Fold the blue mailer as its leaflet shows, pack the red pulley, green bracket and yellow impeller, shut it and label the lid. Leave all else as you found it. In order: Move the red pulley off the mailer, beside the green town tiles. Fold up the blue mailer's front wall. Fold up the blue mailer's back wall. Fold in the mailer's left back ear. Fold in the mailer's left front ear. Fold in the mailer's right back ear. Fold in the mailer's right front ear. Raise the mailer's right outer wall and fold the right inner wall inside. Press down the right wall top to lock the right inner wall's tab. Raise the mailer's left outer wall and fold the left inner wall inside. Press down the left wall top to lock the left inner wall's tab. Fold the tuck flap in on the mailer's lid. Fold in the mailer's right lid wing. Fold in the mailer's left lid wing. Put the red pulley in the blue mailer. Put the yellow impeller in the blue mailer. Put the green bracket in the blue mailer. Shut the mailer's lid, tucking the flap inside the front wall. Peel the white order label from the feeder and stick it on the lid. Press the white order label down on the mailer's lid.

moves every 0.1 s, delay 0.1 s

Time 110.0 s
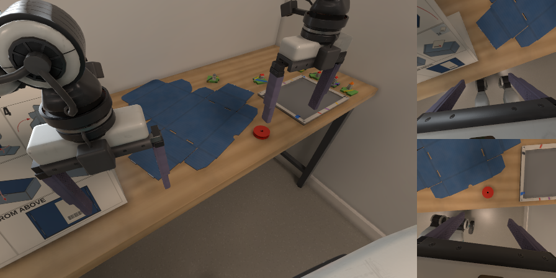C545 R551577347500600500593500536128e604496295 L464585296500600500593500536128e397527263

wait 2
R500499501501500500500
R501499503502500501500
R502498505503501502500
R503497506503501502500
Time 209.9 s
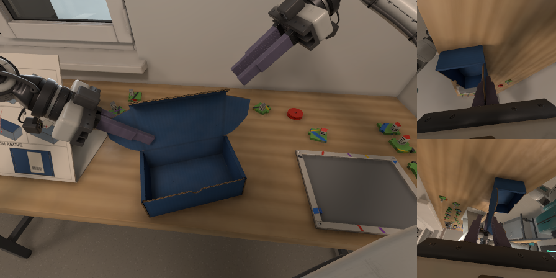C545 R518558354428566481525500403030e607540308 L468583332572567519475499597002e387551252

R498540502
R496539497501500500522
R497528488
R498514480500500500540
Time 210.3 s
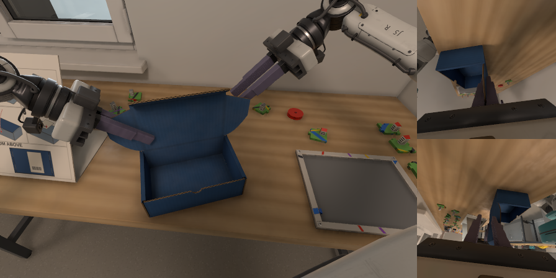C545 R517576352428567482525500403030e609545305 L468583332572567519475500597002e387550252

R490504478
R479504477499499499514
R469504477
R466503480499500500463
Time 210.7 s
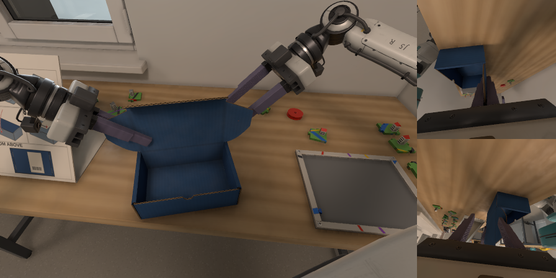C545 R513576345428567481525500403070e611545304 L467583331572567517478500598003e387550253

R473501482
R480499484500501501467
R489499492
R494500499500500500492
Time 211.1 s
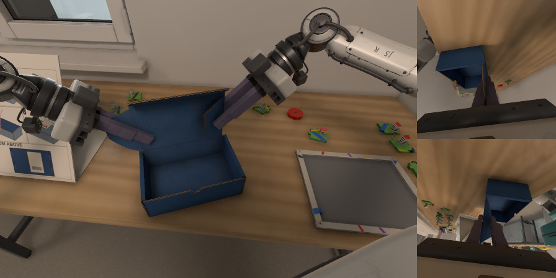C545 R503577339428567482524500403017e609546305 L467583332572567518476499597002e387551252

R496500504500499500492
R497500505
hold
R498500502
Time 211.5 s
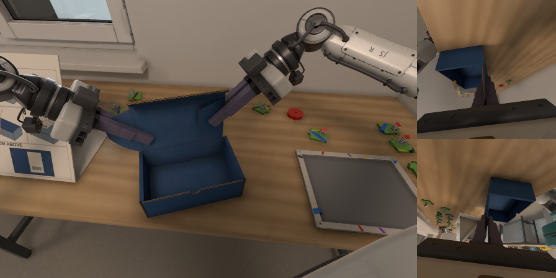C545 R502577340428567482525500403008e608546306 L467583332572567519475500597002e387550252

hold
R499500500
hold
hold
L502500500500500499527
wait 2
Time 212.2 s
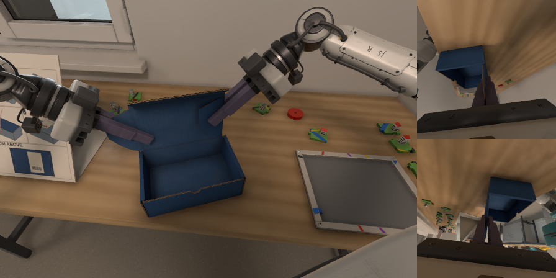C545 R502577340428567481525500403008e607546306 L467583332572567519475500597002e387551252

hold
hold
hold
L496499499
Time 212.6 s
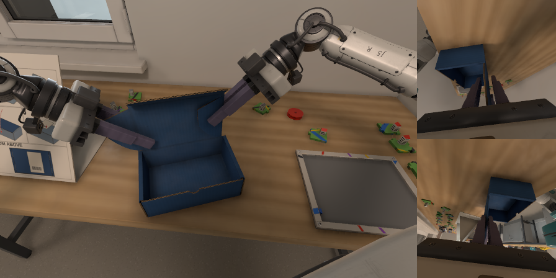C545 R502577340428567481525500403008e607546306 L468583332572567519475500597029e387551252

L478497495
L458494491
L448492488
L450492490499501500500e487492483
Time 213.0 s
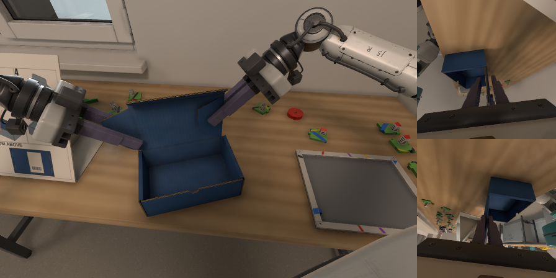C545 R502577340428567481525500403008e607546306 L453581329572567519475500597029e382550245

Re502496499 L463492504
L480491518
L501493522
L516496518500500501508
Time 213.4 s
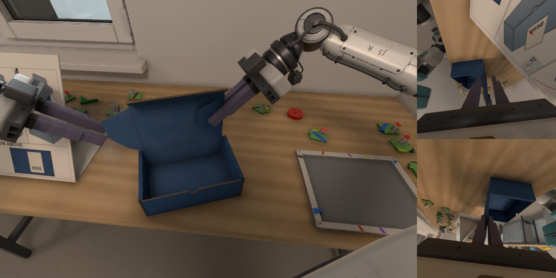C545 R502577340428567482525500403008e608545306 L442578333573566518475500597029e384547248

L523499507
R496500498500500501491 L529499497501500500540
L534499491
R494500497 L537499490500500498529
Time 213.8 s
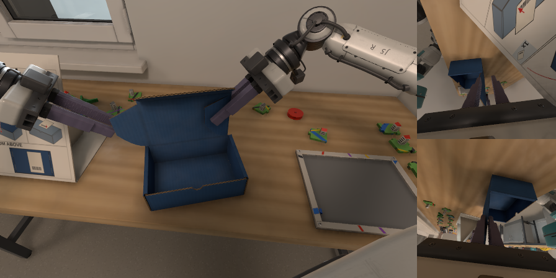C545 R503577341428567483524500403010e608545306 L450577334571568518476500597042e385547250

R496500497 L536500495500499499500
L535500499500499499465
L533500498
L529500494500499500460
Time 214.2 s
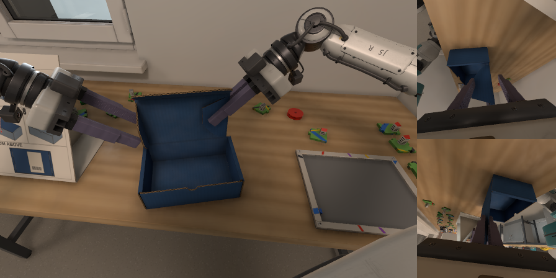C545 R502577341428567482525500403008e608545306 L465577332572567518476500597059e387547253

R499500499500500500500 L517500497501500500469
R499500500 L507500502501500500470
L501500505
L501500505
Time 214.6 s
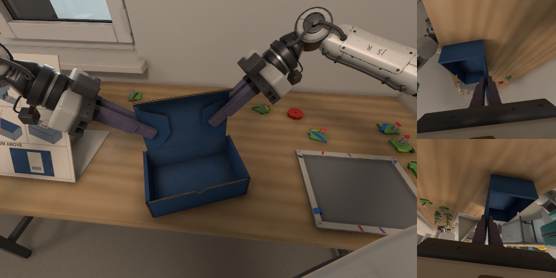C545 R502577340428567480527500404008e607545306 L471577331572567519475499597006e388547254

L501500505
hold
L501500502500499499500
L501500501
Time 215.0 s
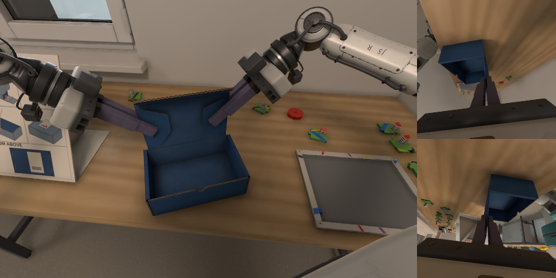C545 R502577341428567481526500403008e607545306 L470577333572567517477500597006e389547255

hold
hold
R501500499500501500510 L503500500500499499510
R503500497500502500520 L506500499500499499523
R505500496 L506500498
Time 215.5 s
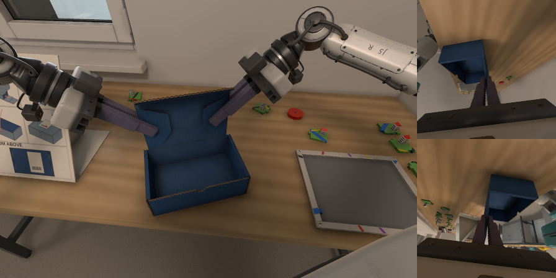C545 R503577340428567481525500403008e608545306 L471577332572567517477500597006e389547255

R506499497500501501538 L504499497500499500540
R513496498500501500500 L494496492
R521493497 L485492488
R525489500 L478489489
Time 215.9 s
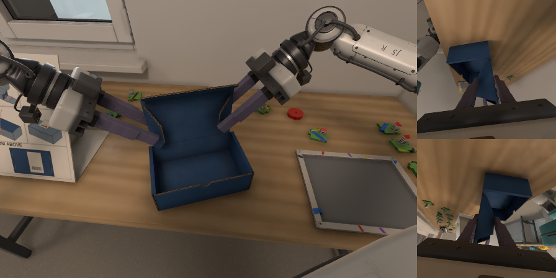C545 R508575338428567482524500403046e613544302 L469575329572567518476500597046e386547252

R527487505500500500497 L474487491
R532483508500500500490 L468483491
R536479509500499500490 L464479490500501501500
R535481509503496496497 L466481488501505505500
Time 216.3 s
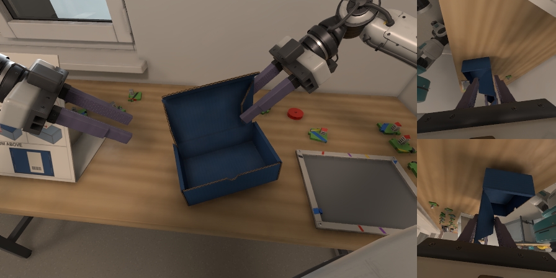C545 R522568341428567482524501403047e617541297 L456568325572567518476499597046e381544246

R531488509507493492533 L471488486502510510530e497483497
R527495511510491490500 L476495483502512512500e498482499
R525500512511491489500 L480501481502512513500
R524503513510491488500 L482505479502513514500
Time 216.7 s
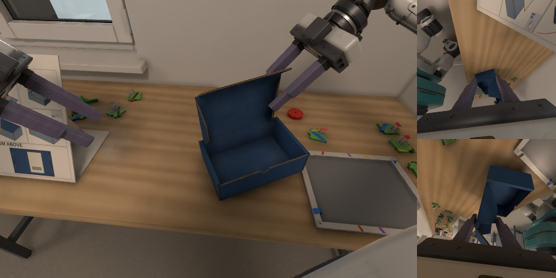C545 R535565346440578484536509407079e616539299 L445565318562578510493493600076e380537244

R524505514510490488500 L484506477503513514500
R524507515511490489500 L485507477503513514500
R523508516511490489500 L485508477502513513500
R523509517511490489500e497495504 L486509477502513513500
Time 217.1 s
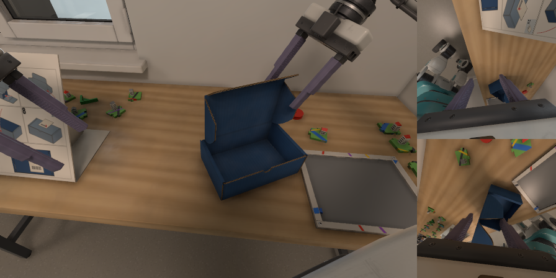C545 R545567352456589489552516416080e613537302 L438568308546589503514490598076e378534242

R522510517511490488500e497495502 L486509478503512513500
R522511516511491488500e499496501 L487509477503512514500
R521511517511491489500 L487510477502513514500
R521511517511490489500 L488509478502513513500
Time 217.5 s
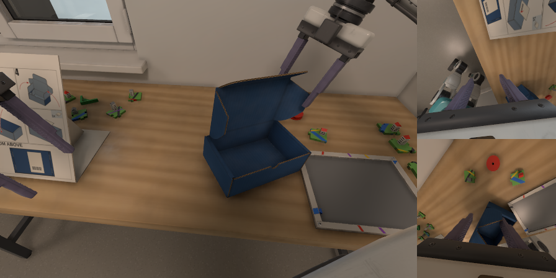C545 R555572359473596499566518427080e612536303 L432572298527596500535490593076e376532237

R521511517511490489500 L487509478502512513500
R520512517511490489500 L487509478502512513500
R519513517511491489500 L488509478502513513500
R518514517511491489500 L488509479503513514500
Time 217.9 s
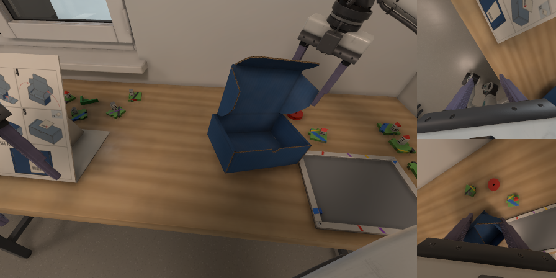C545 R564577367488599512579517441080e613537302 L426576288508600501553495585076e374532233

R517514517511490489500 L489508480503512513500e496494489
R516516516511490489500 L493505488501507508500e497493492
R515517516511491489500 L497501496
R513519516511491489500
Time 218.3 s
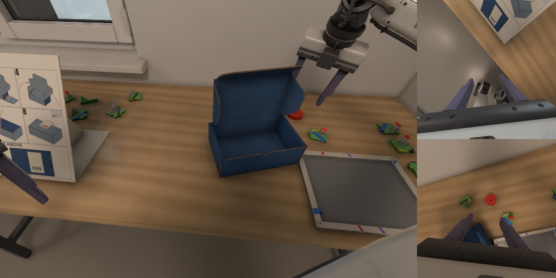C545 R571584374502596527589511456080e615538299 L423578283495600504563500578076e373529230

R510519515511490489500
R509520513511490489500
R506519512510491490500
R503513507506495494500
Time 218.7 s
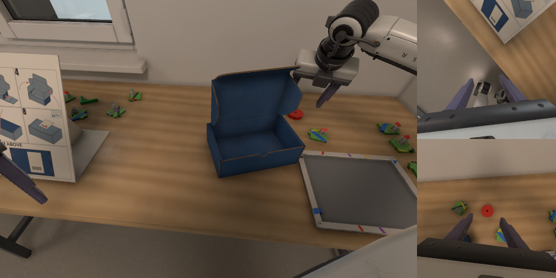C545 R575592380512590543596501471080e618540297 L423578283496600503563500578076e373529230

R501504502502498498500
hold
hold
R502514508
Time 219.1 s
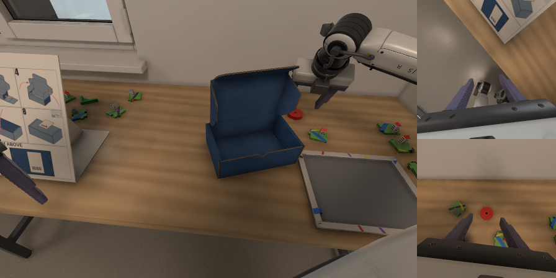C545 R575594381513588545596500472080e618541296 L423578283496600503562500578076e373529230

R504528515
R504532516
R504527514
R503519510501500500500
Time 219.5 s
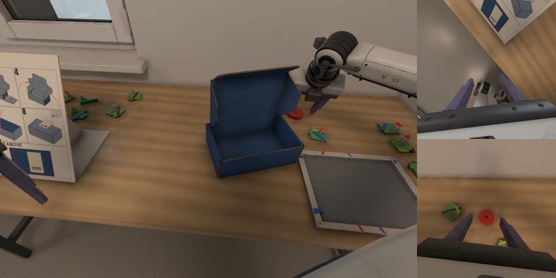C545 R577606387513589544596500472080e616544299 L423578283496600503562500578076e373529230

R502513506
hold
hold
R500500500
